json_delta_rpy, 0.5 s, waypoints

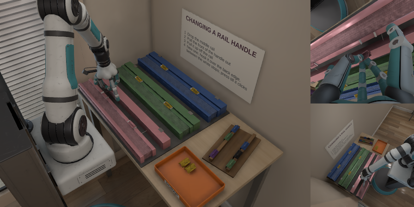R 384 352 63, 8 0 -100, 98 16 8, 2, tips 0 -7 146, 89 -29 145, 7 7 148, -5 8 147, -89 -29 146. Base. Camera -37 -654 942, 41 60 -68, 81 -58 -3

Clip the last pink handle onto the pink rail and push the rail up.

{"arm": {"position": {"x": -16.0, "y": 36.1, "z": -5.7}, "rotation": {"roll": 0.9, "pitch": -0.3, "yaw": -8.4}, "grip": 0.00, "thumb": {"thumb_x": 0.0, "thumb_y": 12.0, "thumb_z": -7.2}, "index": {"index_x": 0.1, "index_y": 0.0, "index_z": -0.1}, "middle": {"middle_x": -6.2, "middle_y": -9.9, "middle_z": -6.2}, "ring": {"ring_x": 9.8, "ring_y": -11.9, "ring_z": -9.8}, "little": {"little_x": -0.6, "little_y": 0.1, "little_z": -0.8}}, "base": {"forward": -0.2, "left": 0.1, "turn_left": 0.0}}
